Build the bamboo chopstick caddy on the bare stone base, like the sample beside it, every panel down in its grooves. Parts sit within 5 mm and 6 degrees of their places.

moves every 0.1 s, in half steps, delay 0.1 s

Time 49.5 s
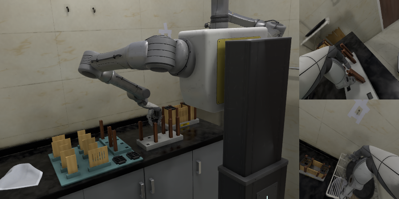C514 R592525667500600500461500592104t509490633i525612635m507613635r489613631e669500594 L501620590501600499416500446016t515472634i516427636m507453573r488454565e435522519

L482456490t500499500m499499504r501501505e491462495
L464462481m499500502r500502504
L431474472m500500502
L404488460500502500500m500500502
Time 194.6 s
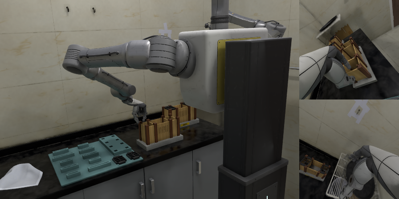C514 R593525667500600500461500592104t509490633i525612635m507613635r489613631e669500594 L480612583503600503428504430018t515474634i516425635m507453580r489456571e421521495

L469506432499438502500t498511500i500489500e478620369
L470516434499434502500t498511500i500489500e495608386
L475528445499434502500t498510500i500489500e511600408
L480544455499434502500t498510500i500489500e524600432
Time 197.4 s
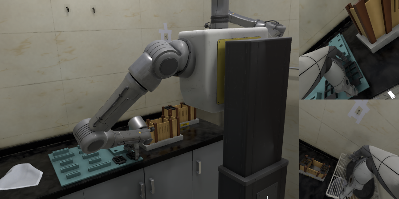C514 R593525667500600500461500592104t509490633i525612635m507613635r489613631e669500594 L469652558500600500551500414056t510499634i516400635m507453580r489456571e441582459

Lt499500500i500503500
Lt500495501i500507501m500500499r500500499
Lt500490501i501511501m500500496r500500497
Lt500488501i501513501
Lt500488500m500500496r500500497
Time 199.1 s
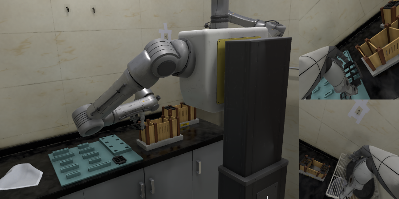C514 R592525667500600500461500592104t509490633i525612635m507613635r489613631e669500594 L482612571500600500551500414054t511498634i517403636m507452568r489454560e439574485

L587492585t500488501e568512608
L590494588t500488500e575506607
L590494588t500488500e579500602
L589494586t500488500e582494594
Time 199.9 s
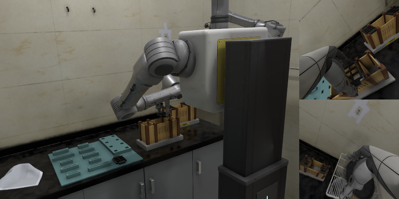C514 R593525667500600500461500592104t509490633i525612635m507613635r489613631e669500594 L519610609500600499551499414054t511498634i517403636m507452568r489454560e472572525

L537508538t500488500e543490528
L516514516t500488500
L501520503t500488500
Lt500488500
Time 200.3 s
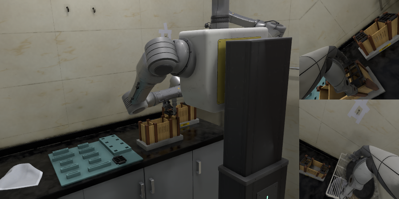C514 R593525667500600500461500592104t509490633i525612635m507613635r489613631e669500594 L526613616499600499551500414054t511498634i517403636m507452568r489454560e479571529

L499504496t500488501
L499500496503500499500t500488501
L499498497t500488501
Lt500488500
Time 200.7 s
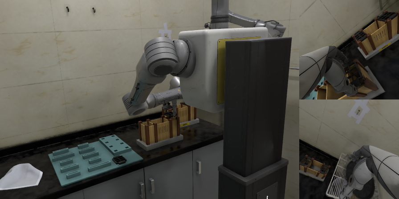C514 R592525667500600500461500592104t509490633i525612635m507613635r489613631e669500594 L526614616500600500551500414054t511498634i517403636m507452568r489454560e479572528

Lt500488500
Lt500488500
Lt500488501
Lt500488501
Lt500488501
Lt500488500
Lt500488500
Lt500488500
L499498496509500499500t500488500
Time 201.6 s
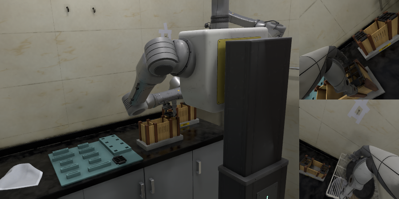C514 R593525667500600500461500592104t509490633i525612635m507613635r489613631e669500594 L526614616500600501551501414054t511498634i517403636m507452568r489454560e478572528

L498500495527500497500t500488501
L498504495529498497500t500488501
L498508495516498497500t500488501
L498506495t501488500
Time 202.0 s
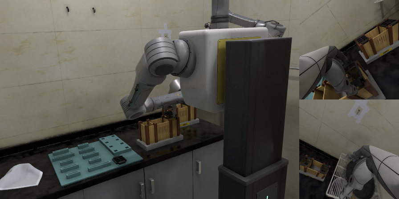C514 R592525667500600500461500592104t509490633i525612635m507613635r489613631e669500594 L526615617501599515552512416054t511498634i517403636m507452568r489454560e476576523

L494504494t501488500
L494502494t501488500
L495502496t501488501
L499502496t501488501
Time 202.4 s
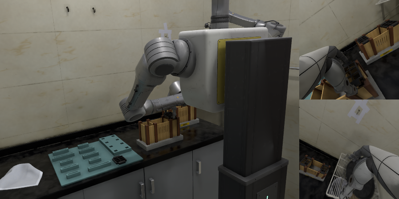C514 R593525667500600500461500592104t509490633i525612635m507613635r489613631e669500594 L525616616502599516552512416054t511498634i517402636m507452568r489454560e475577522

L508502494t501488501
L510504495t501488500
L506504496t501488500
L499502496t501488500
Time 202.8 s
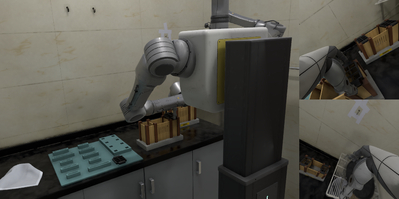C514 R593525667500600500461500592104t509490633i525612635m507613635r489613631e669500594 L526617616502599516552513416054t511498634i517402636m507452568r489454560e476577522

L494502494t501488501
L493502495491500501500e498488512
L496500501475500504500
L500498506473500505500
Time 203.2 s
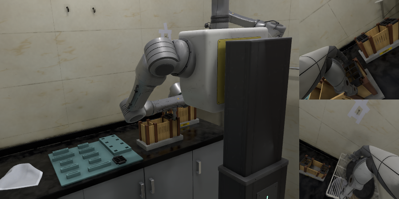C514 R592525667500600500461500592104t509490633i525612635m507613635r489613631e669500594 L525618615501599511552509415054t511498634i517403636m507452568r489454560e477575524

L504498508484502503500
L502498505
hold
hold
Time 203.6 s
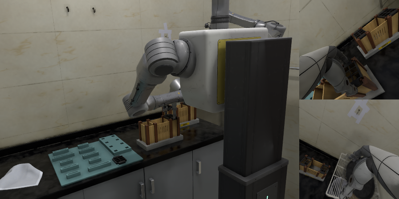C514 R593525667500600500461500592104t509490633i525612635m507613635r489613631e669500594 L526618617500600501552501414054t511498634i517402636m507452568r489454560e479573527

hold
hold
L499504497501498498500
L499510497
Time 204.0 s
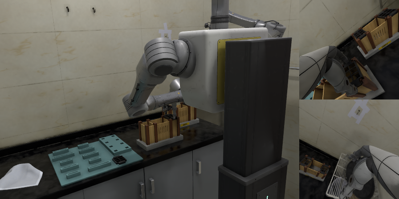C514 R592525667500600500461500592104t509490633i525612635m507613635r489613631e669500594 L525618616500600501551501414054t511498634i517402636m507452568r489454560e479573527

L497508497503498499500
hold
hold
hold
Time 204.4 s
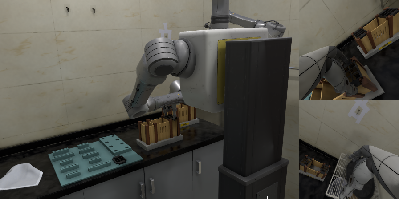C514 R593525667500600500461500592104t509490633i525612635m507613635r489613631e669500594 L525620616501600502553501415054t511498634i517402636m507452568r489454560e479574526

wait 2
Lt501491500i500509500
L501502498t500497500i500503500
L501500498t500501500i500499500
hold
Li500499500
L499496497t500501500
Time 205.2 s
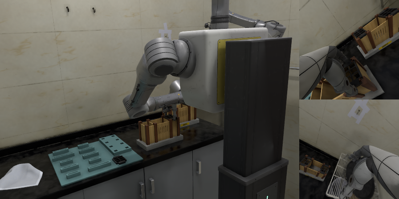C514 R593525667500600500461500592104t509490633i525612635m507613635r489613631e669500594 L525620617501600502553501415057t510500634i517401635m507452568r489454560e479574527

L499494497t499503500i500497500
L499488496
L499478496t500501500i500497500m500501504r500501503
L496466494i500498500m500501507r500501506
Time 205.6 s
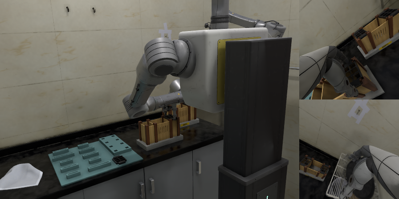C514 R593525667500600500461500592104t509490633i525612635m507613635r489613631e669500594 L525618616501600502553501415061t510502634i516397635m507452569r489454561e479573527

L483466483m500502508r500501506
L463474466m500500507r500501506e459496484
L438486442r500501505e435504461
L420494426m500499503r500501504e423510441
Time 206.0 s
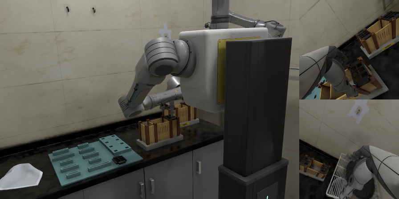C514 R593525667500600500461500592104t509490633i525612635m507613635r489613631e669500594 L520613612501600502553502415061t510502634i516396635m507453578r489455568e474573525

L411498416497502501500r500501502e417512427
L408500413e418508420
L409500413e420502415
L409500415e423496412
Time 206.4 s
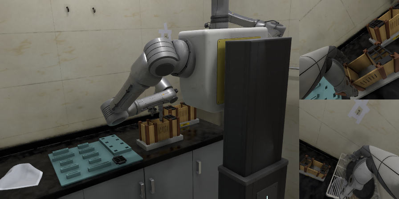C514 R592525667500600500461500592104t509490633i525612635m507613635r489613631e669500594 L499612592500600502552501415061t510502634i516396635m507453580r489457571e452575505

L407500415e427490407
L407502415e430484402
L411506416e436480399
L414514419497500501500
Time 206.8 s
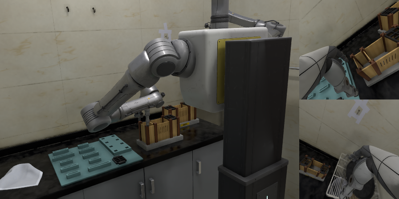C514 R592525667500600500461500592104t509490633i525612635m507613635r489613631e669500594 L482613577500600502552501415061t510502634i516396635m507453580r489457571e441574488

L420532426
L428552433
L433572436498502499500
L434584439e488490418
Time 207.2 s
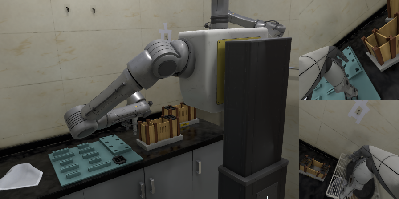C514 R593525667500600500461500592104t509490633i525612635m507613635r489613631e669500594 L466621561500600500552500414061t510502634i516396635m507453580r489457571e432571466

L438584442e493492428
L443578444e501496437
L456560457e504500453
L470540471e504500472
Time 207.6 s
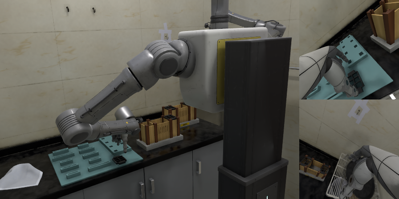C514 R592525667500600500461500592104t509490633i525612635m507613635r489613631e669500594 L454639550500600499551500414061t510502634i516396635m507453580r489457571e430569450

L484520484
hold
hold
L501498498
hold
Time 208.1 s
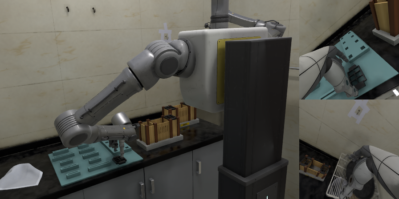C514 R592525667500600500461500592104t509490633i525612635m507613635r489613631e669500594 L451643547500600500551500414061t510502634i516396635m507453580r489457571e431569445

hold
L499518497
L498536499
L500542500
L501538498t500499500i500502500
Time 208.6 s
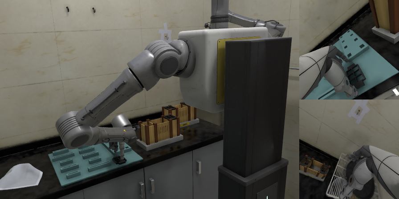C514 R592525667500600500461500592104t509490633i525612635m507613635r489613631e669500594 L451648547500600500551500414061t510502634i516396635m507453580r489457571e433572446

L501524496t501495500i500506500
L499508497
Lt501496500i500505500
Lt500498500
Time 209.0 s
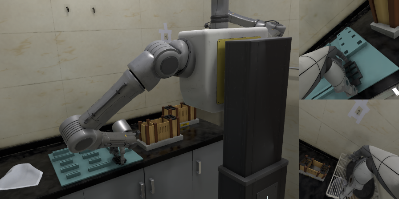C514 R592525667500600500461500592104t509490633i525612635m507613635r489613631e669500594 L451652547500600500551500414056t511498634i517400635m507453580r489457571e434574446

Lt500493501i500508501m500500498r500500499
Lt500488501i500512501m500500496r500500497
Lt500488501i500512501r500500497
Lt500488500i500513500m500500497r500500497
Lt500488500m500500497r500500497
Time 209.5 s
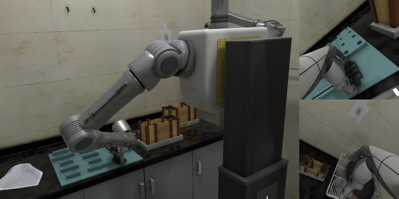C514 R592525667500600500461500592104t509490633i525612635m507613635r489613631e669500594 L451652547500600500551500414054t511497634i516402635m507453576r489457568e434574446

Lt500488500m500500497r500500497
L501500498t500488501i501512501m500500497r500499497
Lt500488501m500500497r500499497
Lt500488501m500500497r500499497
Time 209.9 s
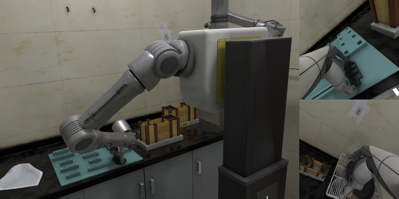C514 R592525667500600500461500592104t509490633i525612635m507613635r489613631e669500594 L451652547500600500551500414054t511498634i516402635m507453573r489456565e435574445

L501502498t500488500m500500497r500499497
Lt500488500m500499497
Lt500488500r500499499
L501490498500500500500t500488500r500499499
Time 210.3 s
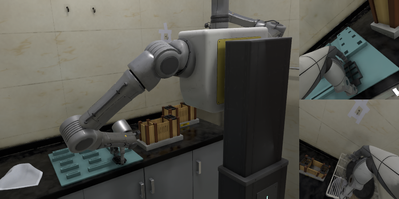C514 R592525667500600500461500592104t509490633i525612635m507613635r489613631e669500594 L451652547500600500551500414054t511497634i516402636m507452568r489455561e435574445

L501468498t499488500e485482505
L506444506t499488500e479474512
L517428519t499488500e481478525
L532420536t499488500e486486546
